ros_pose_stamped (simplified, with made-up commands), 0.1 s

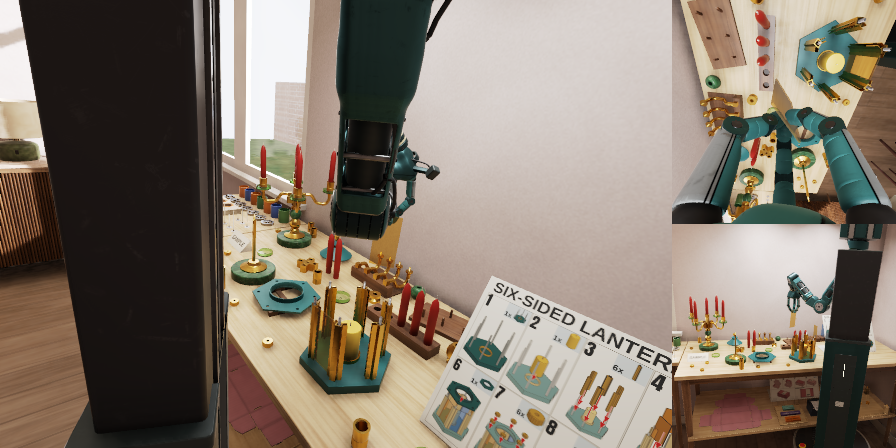R 274 360 309, 0 -2 -100, -100 0 0, 0, tips 0 -7 151, 9 5 153, -6 3 151. Base. Camera -39 -346 544, 24 91 -33, 97 -23 9
pose: {position: {x: 0.2740, y: 0.3597, z: 0.3093}, orientation: {x: 0.707, y: -0.707, z: 0.010, w: 0.007}}
gripper: {position: 0.0000}
thumb: {thumb_x: 0.0000, thumb_y: -0.0068, thumb_z: 0.1507}
index: {index_x: 0.0090, index_y: 0.0052, index_z: 0.1526}
middle: {middle_x: -0.0056, middle_y: 0.0032, middle_z: 0.1514}
base: {forward: 0.0000, left: 0.0000, turn_left: 0.000}

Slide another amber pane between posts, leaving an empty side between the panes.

pose: {position: {x: 0.2132, y: 0.3436, z: 0.3072}, orientation: {x: 0.801, y: -0.598, z: 0.007, w: 0.014}}
gripper: {position: 0.0184}
thumb: {thumb_x: 0.0000, thumb_y: 0.0106, thumb_z: 0.1398}
index: {index_x: -0.0183, index_y: -0.0104, index_z: 0.1320}
middle: {middle_x: 0.0185, middle_y: -0.0102, middle_z: 0.1324}
base: {forward: -0.0002, left: 0.0000, turn_left: 0.000}
